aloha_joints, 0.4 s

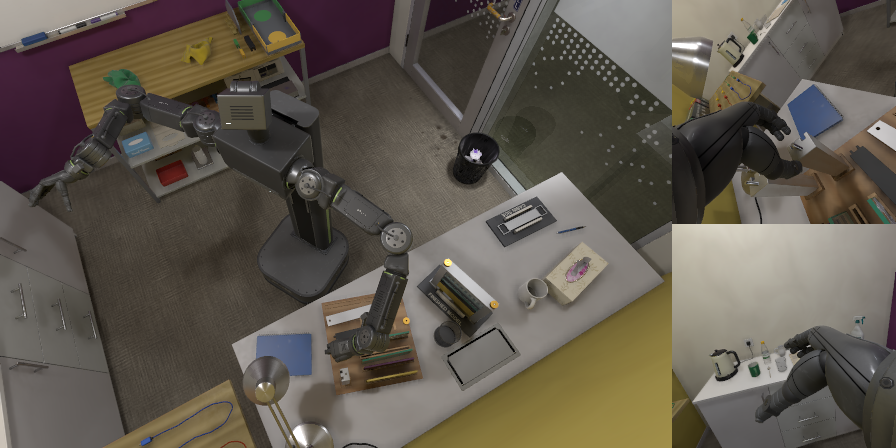R joints 91 85 -72 119 38 -60 118, 562 -402 1296, 80 28 -53, 47 -84 27, 81, tips 13 -10 103, 18 89 104, 3 90 105, -11 90 102, -24 88 86. L joints 47 90 -67 79 132 -56 -78, 419 515 975, 0 0 -100, -66 75 0, 38, tips 12 -14 105, 20 -65 105, 6 -65 106, -8 -34 55, -18 -33 50. Torso joints 800. Base. Camera 566 622 2291, -36 -25 -90, -53 85 -2
[0.820, 1.563, -1.170, 1.387, 2.312, -0.982, -1.361, 0.47, 0.012, -0.014, 0.105, 0.020, -0.065, 0.105, 0.006, -0.065, 0.106, -0.008, -0.034, 0.055, -0.018, -0.033, 0.050, 1.585, 1.482, -1.264, 2.075, 0.658, -1.052, 2.056, 1.00, 0.013, -0.010, 0.103, 0.018, 0.089, 0.104, 0.003, 0.090, 0.105, -0.011, 0.090, 0.102, -0.024, 0.088, 0.086, 0.800, 0.000, 0.000, 0.000]

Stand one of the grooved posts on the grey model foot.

[0.766, 1.507, -1.201, 1.326, 2.354, -0.925, -1.444, 0.47, 0.012, -0.014, 0.105, 0.020, -0.065, 0.105, 0.006, -0.065, 0.105, -0.008, -0.034, 0.055, -0.017, -0.033, 0.049, 1.585, 1.482, -1.264, 2.076, 0.657, -1.052, 2.056, 1.00, 0.013, -0.010, 0.103, 0.018, 0.089, 0.104, 0.003, 0.090, 0.105, -0.011, 0.090, 0.102, -0.024, 0.088, 0.086, 0.800, 0.000, 0.000, 0.000]
